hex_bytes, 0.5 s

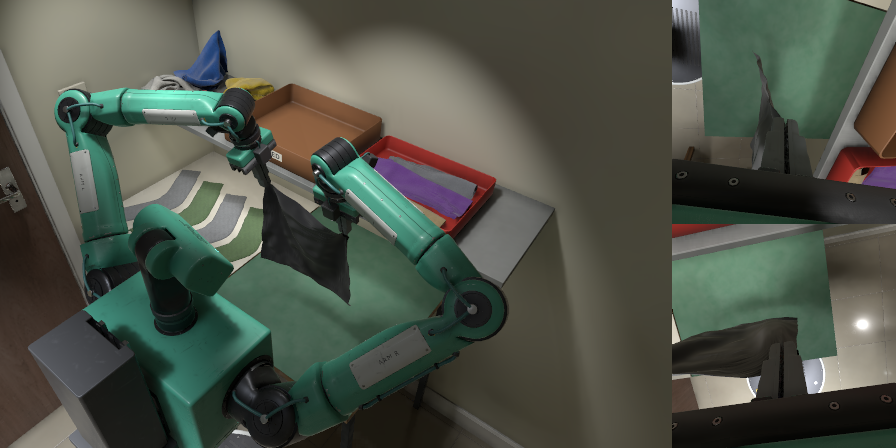R 43 744 844, 14 97 19, 80 1 -60, 2. L -150 729 991, 23 97 12, 57 -23 79, 2. Base. Camera 1960, 2 66 75, 100 -3 0

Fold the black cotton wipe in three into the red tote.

8957FB595800800800FFF7B8896595800800800FFF800800800
